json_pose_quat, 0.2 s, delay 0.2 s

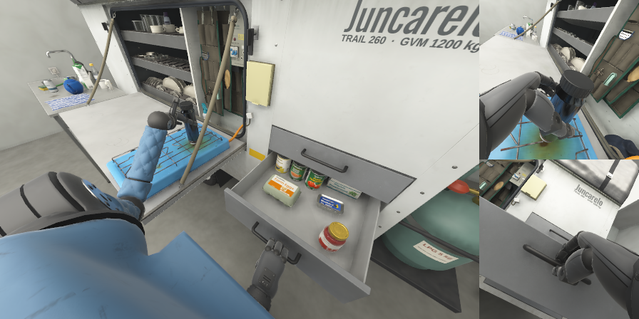R 331 93 883, 80 14 -58, 59 -3 81, 0, tips 16 38 122, 24 54 123, 6 51 123, -13 51 120. L 499 668 1077, 82 -3 -57, -4 -100 0, 79, tips 17 0 124, 28 -94 125, 6 -95 125, -17 -95 121. Head 38 42. Camera 105 54 1439, 59 46 -67, 61 -79 0
{"right": {"position": [0.331, 0.093, 0.883], "rotation": [0.272, 0.613, 0.643, 0.370], "gripper": 0.000, "thumb": [0.016, 0.038, 0.122], "index": [0.024, 0.054, 0.123], "middle": [0.006, 0.051, 0.123], "ring": [-0.013, 0.051, 0.120]}, "left": {"position": [0.499, 0.668, 1.077], "rotation": [0.010, 0.885, -0.019, 0.465], "gripper": 0.079, "thumb": [0.017, 0.000, 0.124], "index": [0.028, -0.094, 0.125], "middle": [0.006, -0.095, 0.125], "ring": [-0.017, -0.095, 0.121]}, "head": [0.659, 0.724]}

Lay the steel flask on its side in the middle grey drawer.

{"right": {"position": [0.330, 0.092, 0.887], "rotation": [0.272, 0.614, 0.643, 0.369], "thumb": [0.023, 0.074, 0.102], "index": [0.023, 0.037, 0.115], "middle": [0.006, 0.044, 0.119], "ring": [-0.013, 0.046, 0.118]}, "left": {"position": [0.509, 0.666, 1.070], "rotation": [0.010, 0.886, -0.019, 0.464], "gripper": 0.076, "thumb": [0.017, -0.001, 0.124], "index": [0.028, -0.092, 0.125], "middle": [0.006, -0.092, 0.125], "ring": [-0.017, -0.092, 0.121]}}
